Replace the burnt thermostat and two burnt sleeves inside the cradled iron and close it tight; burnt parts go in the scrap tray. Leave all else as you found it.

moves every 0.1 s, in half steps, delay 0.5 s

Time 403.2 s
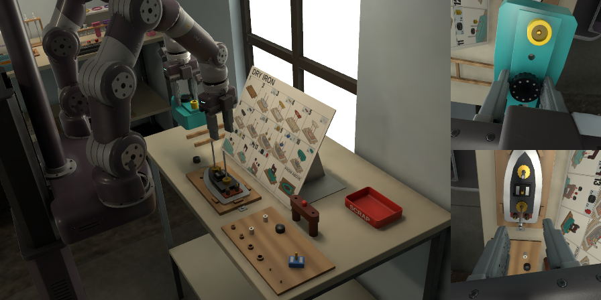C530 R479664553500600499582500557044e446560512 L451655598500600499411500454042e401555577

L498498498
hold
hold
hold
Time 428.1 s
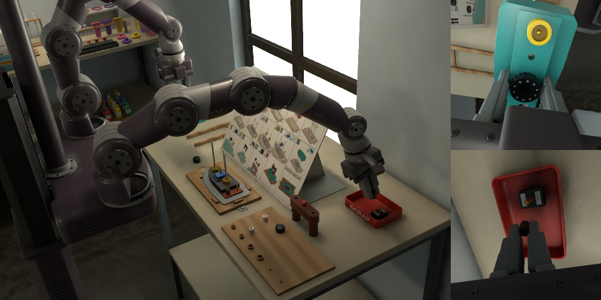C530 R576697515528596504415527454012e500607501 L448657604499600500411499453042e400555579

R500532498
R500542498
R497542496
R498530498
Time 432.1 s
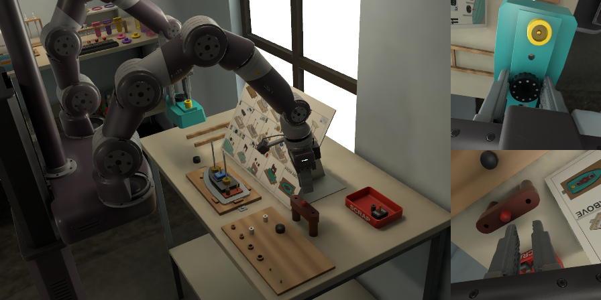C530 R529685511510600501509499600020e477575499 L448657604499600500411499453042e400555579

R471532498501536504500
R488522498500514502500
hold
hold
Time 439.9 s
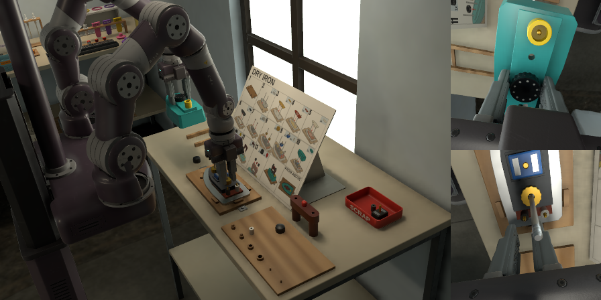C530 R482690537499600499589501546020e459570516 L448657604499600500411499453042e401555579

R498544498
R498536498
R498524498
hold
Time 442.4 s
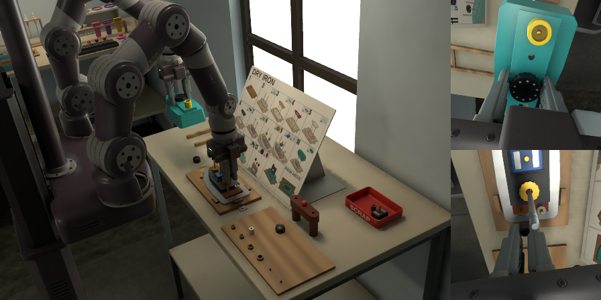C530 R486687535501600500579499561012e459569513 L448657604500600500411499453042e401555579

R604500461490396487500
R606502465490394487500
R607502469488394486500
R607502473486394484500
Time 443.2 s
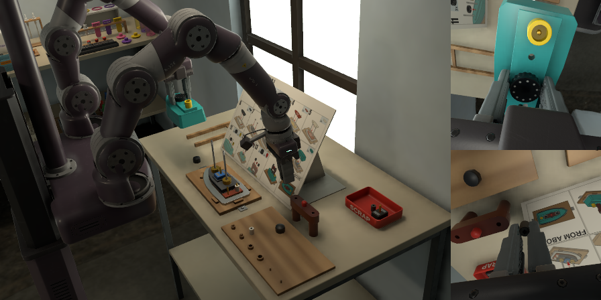C530 R528684521512599503449504586012e477575504 L448657604500600500411500453042e400555579

R608514509479400483500
R592530509482416484500
R570546507484436488500
R539546505491462491500
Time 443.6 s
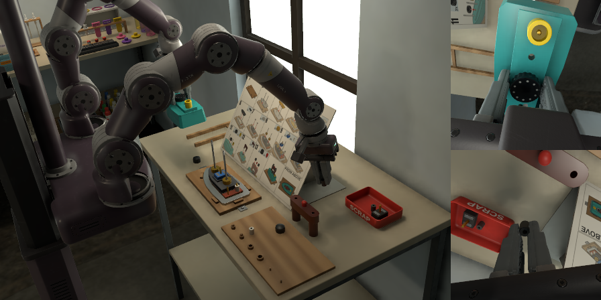C530 R552685518519598504405518524012e488585502 L448657604500600500411500453042e400555579

R515536504495482495500
R502518502
hold
hold
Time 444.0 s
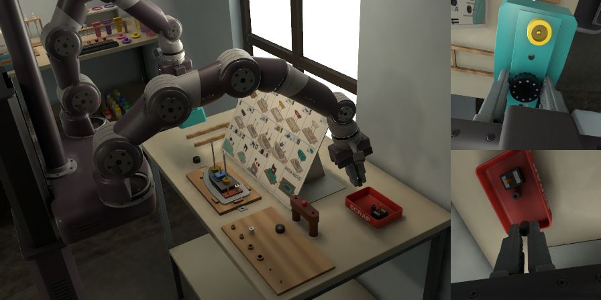C530 R572691519525597505411525461012e498601503 L448657604500600500411500453042e400555579

hold
hold
R498514500
R498532500500500502500
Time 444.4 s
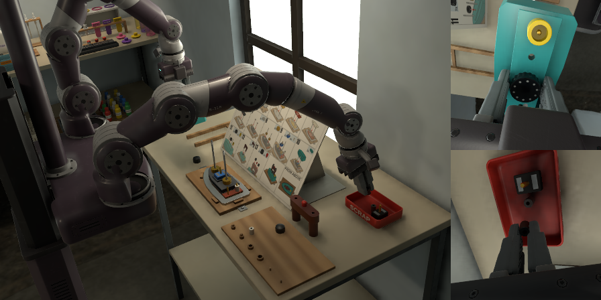C530 R574696520527596505415526453012e499606503 L448657604499600500411499453042e400555579

R498542498
R498542498500500502500
R498530498
R498516500
R498504500
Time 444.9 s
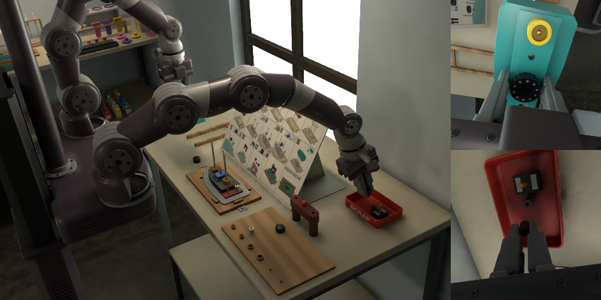C530 R574700520526597505415525453012e500609503 L448657604500600500411500453042e400555579

hold
hold
R498500500500500500510
R498500500500500500508
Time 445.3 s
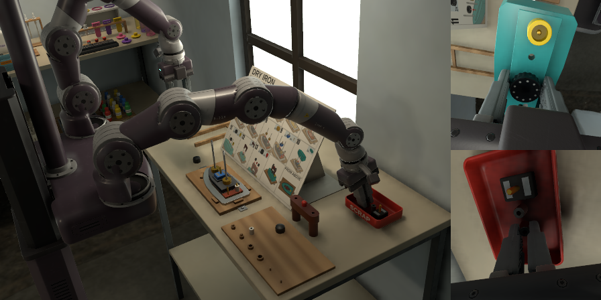C530 R574707520525597505415524454012e501614503 L448657604499600500411499453042e400555579

hold
hold
R498494498
R498480498
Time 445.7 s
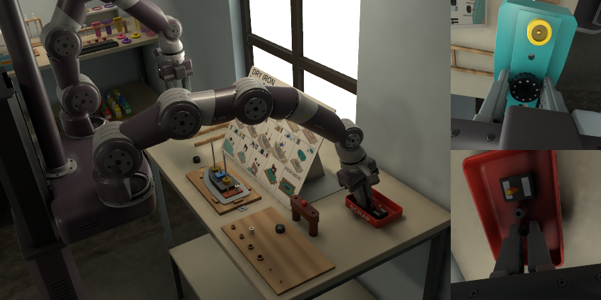C530 R574707520525597505415524454022e501614504 L448657604499600500411499453042e400555579

R496464499
R492440499500504500500
R483424496502512502500
R458424490507530505500
R431436481512550511500
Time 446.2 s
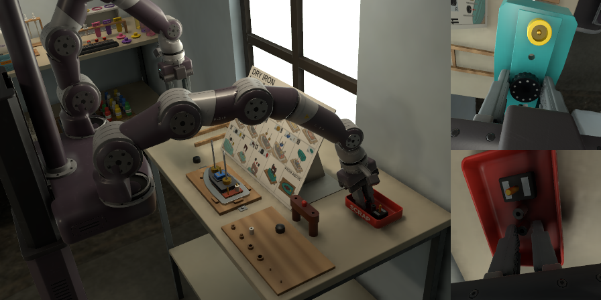C530 R574707520525597505415524453020e501613503 L448657604499600500411499453042e400555579

R410452474514568512500
R395468470514578514500
R389480469514582516500
R389488469512584516500
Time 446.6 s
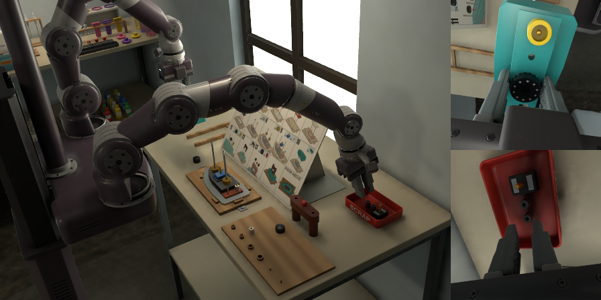C530 R572694519525597505412525460020e497600502 L448657604499600500411499453042e400555579

R389494469510586515500
R389500469510588515500
R387506469508588515500
R389510469506586515500
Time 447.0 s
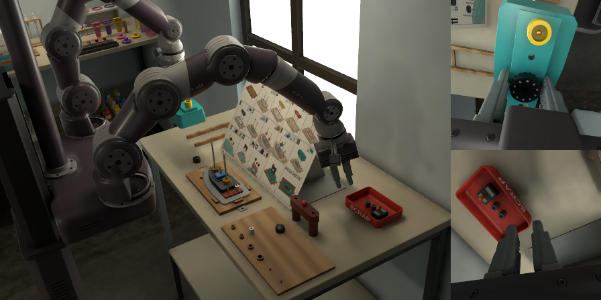C530 R552685514519598503402519510020e486583499 L448657604499600500411499453042e400555579

R391516469504586514500
R393524470502584512500
R405534473501572510500
R422540478501558510500e508506497 Le500502500
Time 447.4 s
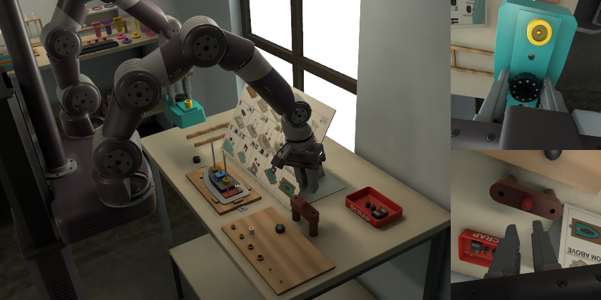C530 R529684507511599502427507568020e476573497 L448657604499600500411499453042e401555579

R452538487501538506500
R477530493499518504500
R492516497
R496504499500500500500
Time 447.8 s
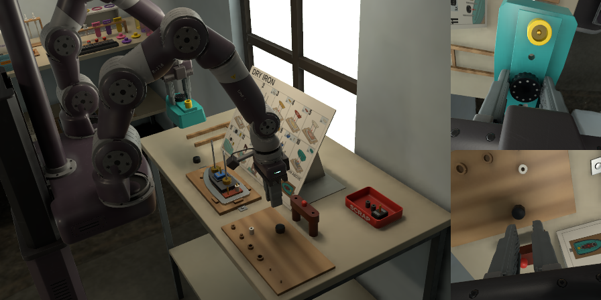C530 R506688501504600500480501598020e470570494 L448657604499600500411499453042e401555579

hold
hold
R500508500
R498520500
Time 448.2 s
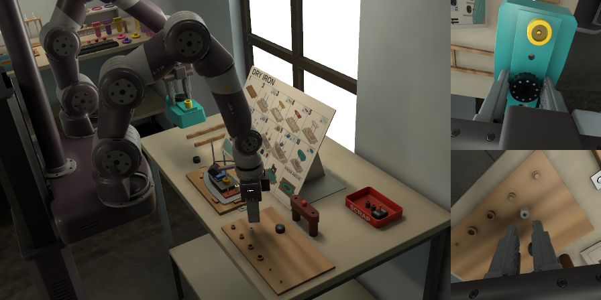C530 R497696499499600499504501600020e473573495 L448657604499600500411499453042e400556579

R496534501
R496542501
R496534501
R498522498
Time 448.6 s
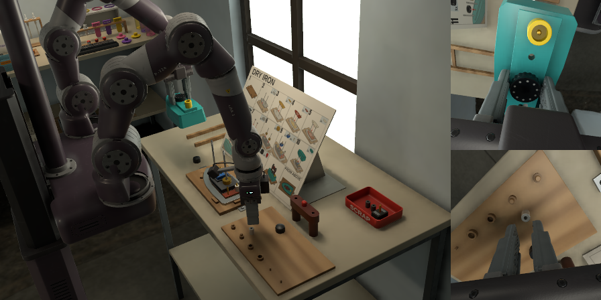C530 R497696499500600499503501600020e474573495 L448657604500600500411500453042e400555579

R498510498
hold
hold
R498498500500500500480
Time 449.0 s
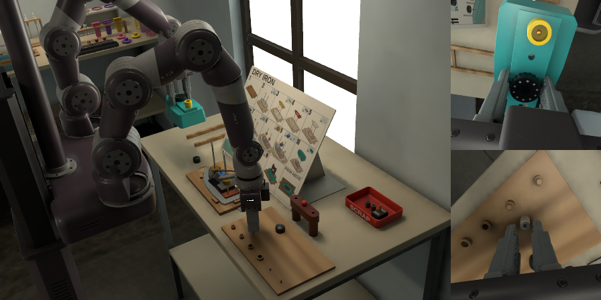C530 R497704499499600499503501600020e479580496 L448657604499600500411499453042e400555579

hold
hold
hold
R498494500
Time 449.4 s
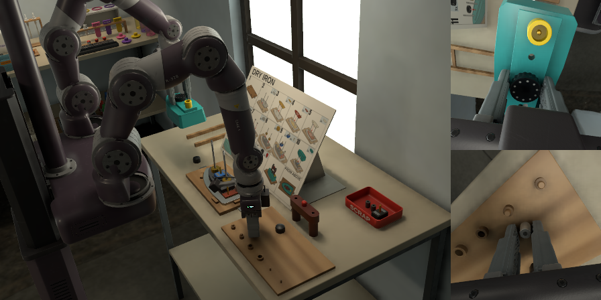C530 R497706499500600499503501600020e480581496 L448657604499600500411499453042e400555579

R498480500
R496466503500504500500
R489456520500518500500
R482450543500534500500
R471454569500552500500
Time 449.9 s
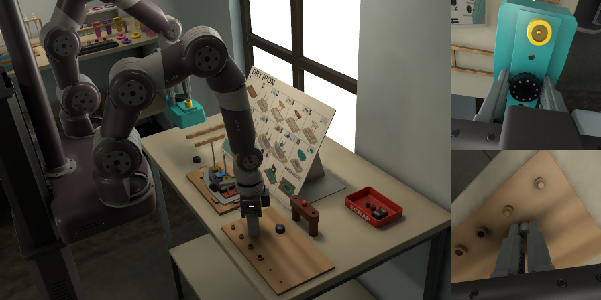C530 R497706499499600499503501600011e479581496 L448657604499600500411499453042e400555579

R462464588502566500500
R457474599502576502500
R456480603504582501500
R459490597504578501500
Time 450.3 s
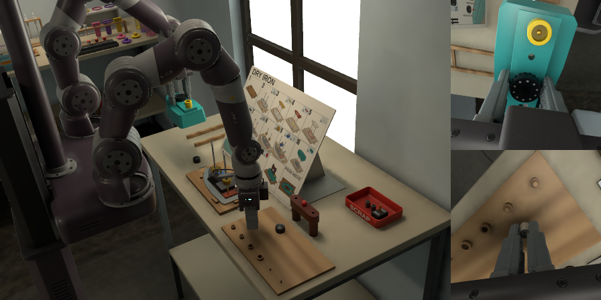C530 R496699502500600499513501599011e473574498 L448657604499600500412499453042e400555579

R463498586502568502500
R474508558502546502500
R484516532502526500500
R492512513502512500500
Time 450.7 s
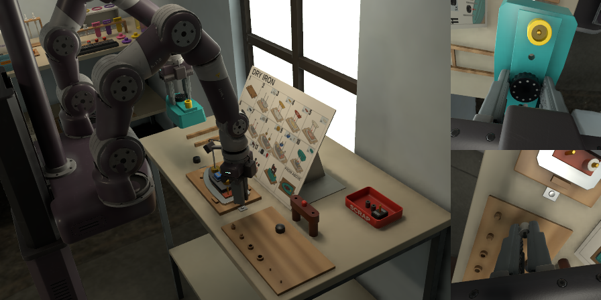C530 R488692520500600498559502581011e463570509 L448657604499600500411499453042e400556579

hold
hold
hold
R500504498
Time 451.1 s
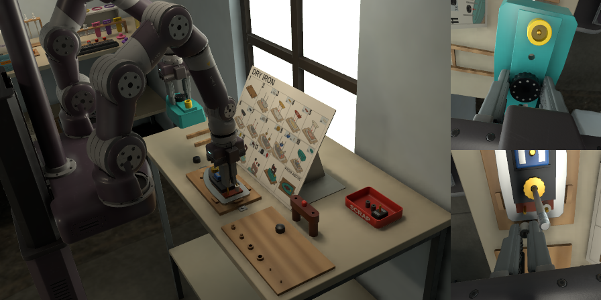C530 R482692536499600498587501549011e460572517 L448657604499600500411499453042e400555579

R499510496
R499512496
R498512498
hold
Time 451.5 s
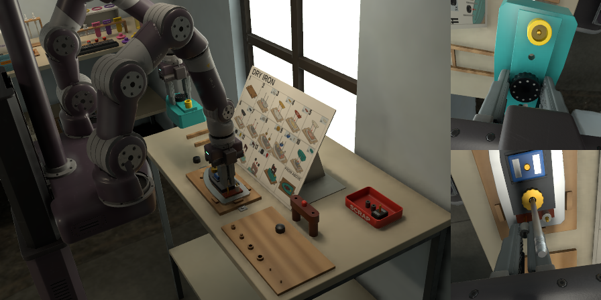C530 R481693537500600499588501547011e461572518 L448657604500600500411499453042e400555579

hold
R500498498
hold
R500500498
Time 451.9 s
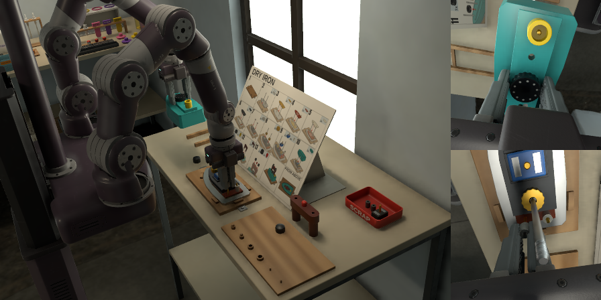C530 R482695537499600499588501547011e462574519 L448657604499600500411499453042e400555579

R498508500
R498518500
R500522498
R500520498
R498514498
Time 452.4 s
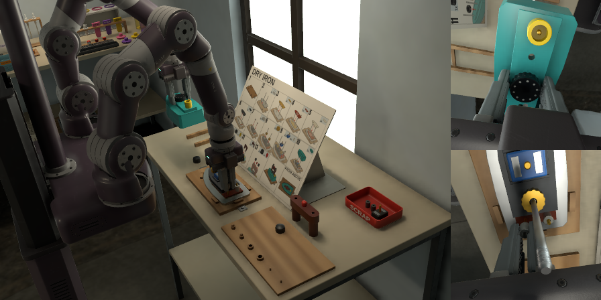C530 R482696537499600499588501547011e462574519 L448657604499600500411499453042e400555579

R498508498
hold
hold
R498498498
